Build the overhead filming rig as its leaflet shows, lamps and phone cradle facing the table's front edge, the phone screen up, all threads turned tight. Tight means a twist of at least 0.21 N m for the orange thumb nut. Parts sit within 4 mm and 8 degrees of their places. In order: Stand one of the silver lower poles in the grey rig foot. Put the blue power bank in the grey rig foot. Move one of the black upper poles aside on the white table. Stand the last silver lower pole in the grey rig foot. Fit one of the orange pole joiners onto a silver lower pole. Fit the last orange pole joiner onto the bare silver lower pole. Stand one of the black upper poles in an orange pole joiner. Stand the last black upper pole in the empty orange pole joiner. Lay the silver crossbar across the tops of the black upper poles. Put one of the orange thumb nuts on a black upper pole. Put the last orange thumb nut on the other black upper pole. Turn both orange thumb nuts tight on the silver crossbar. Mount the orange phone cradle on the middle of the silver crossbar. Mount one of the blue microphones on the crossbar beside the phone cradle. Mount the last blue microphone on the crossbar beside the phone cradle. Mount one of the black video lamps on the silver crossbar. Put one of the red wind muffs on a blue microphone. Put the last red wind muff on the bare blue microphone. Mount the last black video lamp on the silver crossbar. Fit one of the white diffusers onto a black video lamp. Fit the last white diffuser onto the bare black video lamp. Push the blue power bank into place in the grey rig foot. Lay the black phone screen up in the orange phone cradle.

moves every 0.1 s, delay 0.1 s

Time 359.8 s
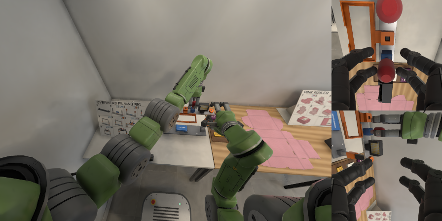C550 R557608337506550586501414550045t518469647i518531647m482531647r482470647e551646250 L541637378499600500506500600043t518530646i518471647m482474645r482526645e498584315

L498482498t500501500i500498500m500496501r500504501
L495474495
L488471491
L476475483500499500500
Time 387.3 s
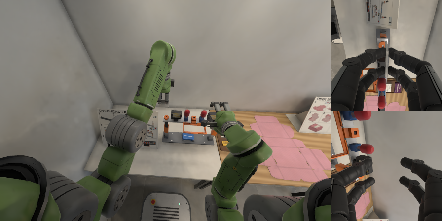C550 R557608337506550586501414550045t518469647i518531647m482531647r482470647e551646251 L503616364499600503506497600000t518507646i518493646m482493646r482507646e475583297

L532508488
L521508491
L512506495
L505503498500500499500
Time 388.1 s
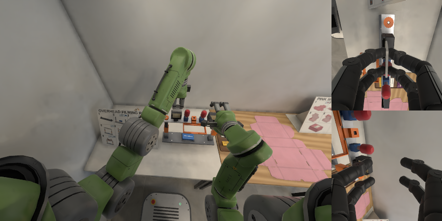C550 R557608337506550586501414550045t518469647i518531647m482531647r482470647e551646251 L517620360499600503506497600000t518507646i518493646m482493646r482507646e480586297

hold
hold
L498499498
hold
hold
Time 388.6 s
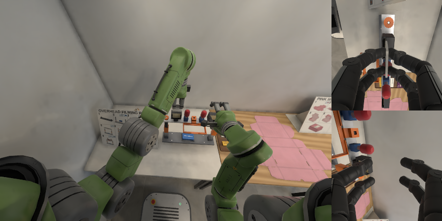C550 R557608337506550586501414550045t518469647i518531647m482531647r482470647e551646251 L517620360499600503506497600000t518507646i518493646m482493646r482507646e480586296

L499499499
hold
L499501498
L499506496
L499508496500501499500
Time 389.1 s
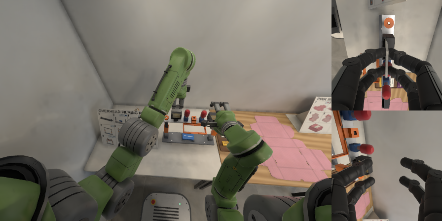C550 R557608337506550586501414550045t518469647i518531647m482531647r482470647e551646251 L516620360499600503506497600000t518507646i518493646m482493646r482507646e480587296

L499508497e498504498
L499507498
L499507498
L499507499
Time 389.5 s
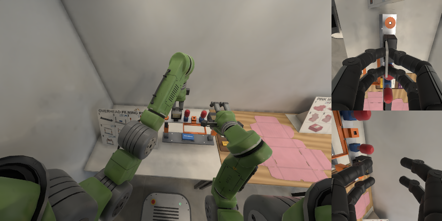C550 R557608337506550586501414550045t518469647i518531647m482531647r482470647e551646250 L516624359500600503507497600000t518507646i518493646m482493646r482507646e479589295

L499507499
L499505499
hold
Li500533478m500534476r500465475
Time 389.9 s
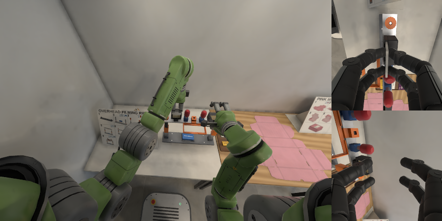C550 R557608337506550586501414550045t518469647i518531647m482531647r482470647e551646250 L516627359500600503507497600000t518507646i518493646m482493646r482506646e479592295

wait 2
L499505498e500501499
L499511498e499504498
L500513499e499506498
L500513499e500507499
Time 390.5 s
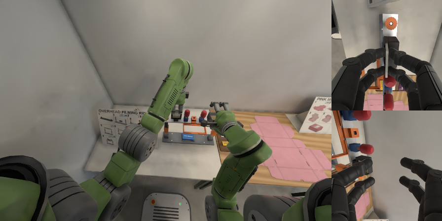C550 R557608337506550586501414550045t518469647i518531647m482531647r482470647e551646250 L516631359500600503507497600000t518507646i518493646m482493646r482506646e479593294

L499511499
L499508499t500483491i500526485m500527484r500472483
Lt500494498i500510496m500510496r500490496
L499502498t500501500i500499500m500500501r500501500
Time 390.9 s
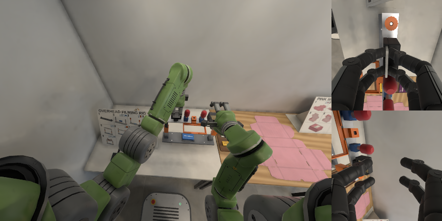C550 R557608337506550586501414550045t518469647i518531647m482531647r482470647e551646251 L517634359500600503507497600000t518507646i518493646m482492647r482506646e478595294

Lt500501500i500499500m500499500r500501500
L499502499t500502499i500499499m500499499r500502500
Lt500502500i500499499m500499499r500502500
Lt500506500i500495499m500495499r500507500
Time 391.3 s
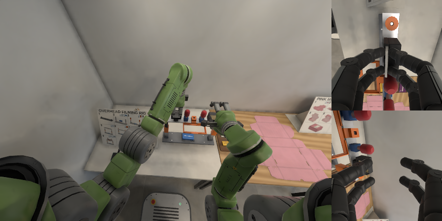C550 R557608337506550586501414550045t518469647i518531647m482531647r482470647e551646251 L517634359500600503507497600003t518509646i518490646m482490647r482508646e478595294

Lt500508501i500493500m500493500r500510501
Lt500510501i500494500m500494500r500510501
Lt500509501i500497500m500497500r500509501
L499500499r500507501
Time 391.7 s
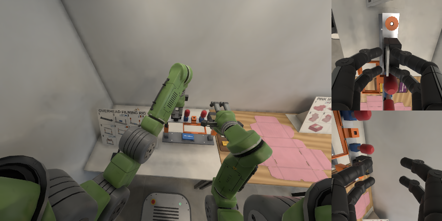C550 R557608337506550586501413550045t518469647i518531647m482531647r482470647e551646251 L517634359500600503507497600017t518517646i518484646m482484647r482515646e478595294

L499495499t500502501r500503501
L499488499t500496499i500506498m500506498r500494499
L499480499t500489497i500513495m500514495r500484495
L499477498t500486495i500518493m500519492r500479492
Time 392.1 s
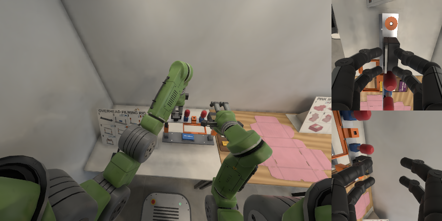C550 R557608337506550586501414550045t518469647i518531647m482531647r482470647e551646250 L516630359500600503507497600010t518515645i518489644m482489645r482513645e479592294

L499484498t500502501i500494502m500494502r500504501
hold
L499499499
hold
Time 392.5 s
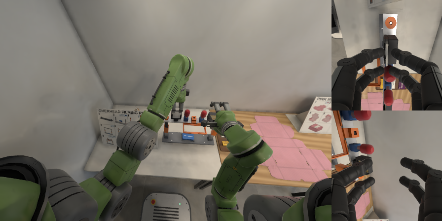C550 R557608337506550586501413550045t518469647i518531647m482531647r482470647e551646251 L516626359500600503507497600015t518516646i518485646m482485646r482515646e479589295

Lr500502501
hold
hold
L499500499
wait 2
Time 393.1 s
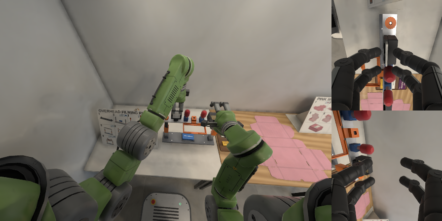C550 R557608337506550586501414550045t518469647i518531647m482531647r482470647e551646251 L516626359500600503507497600018t518517646i518483646m482483647r482517647e479589295

hold
B502500500
B510500500
B522500500
B533500500
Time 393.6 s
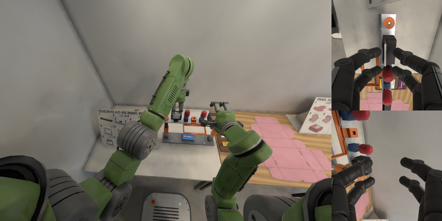C550 R557607338506550587501413550045t518469647i518531647m482531647r482470647e551646254 L516625360500600504507496600018t518517646i518483646m482483647r482517647e479589298

B541500500
L500503507 B546500500
B549501500
B548501500
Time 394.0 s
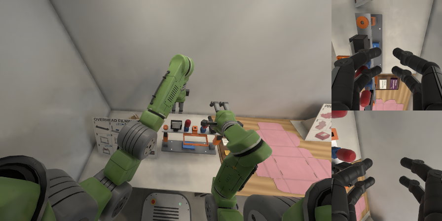C550 R557608337506550586501414550045t518469647i518531647m482531647r482470647e551646248 L516626359500600503507497600018t518517646i518483646m482483647r482517647e479589292

B544500500
B537500500
B528500500
B517500500
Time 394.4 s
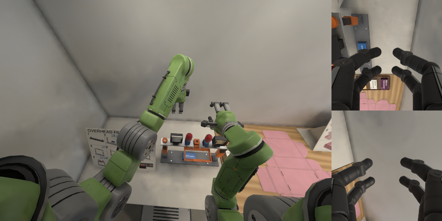C551 R557608336506550586501414550045t518469647i518531647m482531647r482470647e551646247 L516626358500600503507497600018t518517646i518483646m482483647r482517647e479589291

hold
hold
L497499496 B500500500
L489506500500503500500
